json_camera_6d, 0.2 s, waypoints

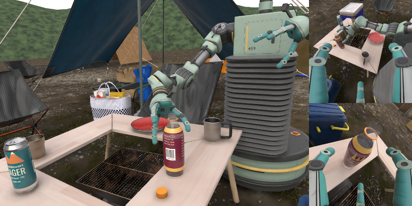R 39 93 730, 9 76 -64, -100 8 -5, 135, tips 0 -76 147, 65 38 147, -65 38 147. L 432 -211 802, -80 55 23, -18 -59 79, 142, tips 0 82 147, 71 -41 147, -71 -41 147. Camera 796, -6 -97 -26
{"right": {"position": [0.039, 0.093, 0.730], "rotation": [-0.010, -0.647, -0.762, -0.996, 0.076, -0.051], "gripper": 0.135, "thumb": [0.000, -0.076, 0.147], "index": [0.065, 0.038, 0.147], "middle": [-0.065, 0.038, 0.147]}, "left": {"position": [0.432, -0.211, 0.802], "rotation": [-0.572, -0.585, -0.575, -0.184, -0.591, 0.785], "gripper": 0.142, "thumb": [0.000, 0.082, 0.147], "index": [0.071, -0.041, 0.147], "middle": [-0.071, -0.041, 0.147]}}

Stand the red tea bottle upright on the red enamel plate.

{"right": {"position": [0.043, 0.121, 0.702], "rotation": [-0.020, -0.647, -0.762, -0.997, 0.065, -0.029], "gripper": 0.129, "thumb": [0.000, -0.073, 0.147], "index": [0.064, 0.037, 0.147], "middle": [-0.064, 0.037, 0.147]}, "left": {"position": [0.433, -0.211, 0.802], "rotation": [-0.571, -0.586, -0.574, -0.184, -0.591, 0.786], "gripper": 0.142, "thumb": [0.000, 0.082, 0.147], "index": [0.071, -0.041, 0.147], "middle": [-0.071, -0.041, 0.147]}}
